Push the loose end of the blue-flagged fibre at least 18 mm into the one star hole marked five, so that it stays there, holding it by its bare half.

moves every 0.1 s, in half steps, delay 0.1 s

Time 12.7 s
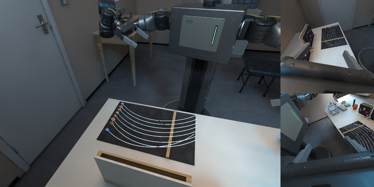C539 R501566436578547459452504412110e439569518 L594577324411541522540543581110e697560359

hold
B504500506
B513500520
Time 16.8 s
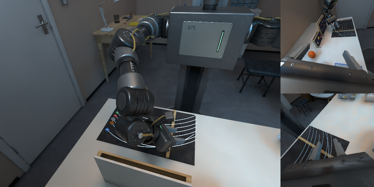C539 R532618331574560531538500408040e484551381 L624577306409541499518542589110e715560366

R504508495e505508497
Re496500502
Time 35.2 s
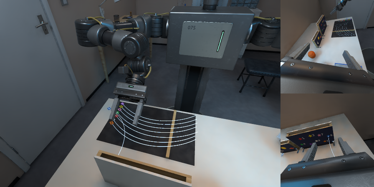C539 R483592328474546415404500529070e445545410 L624577306409541499518542589110e715560366

hold
hold
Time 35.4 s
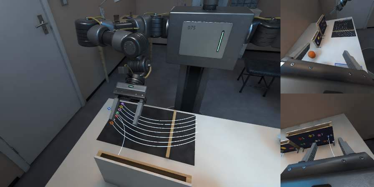C539 R482592328474546415404500529070e445545410 L624577306409541499518542589110e715560366

hold
hold
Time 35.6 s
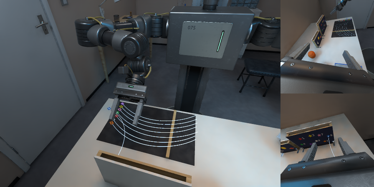C539 R483592328474546415404500529070e445545410 L624577307409541499518542589110e715560366

done
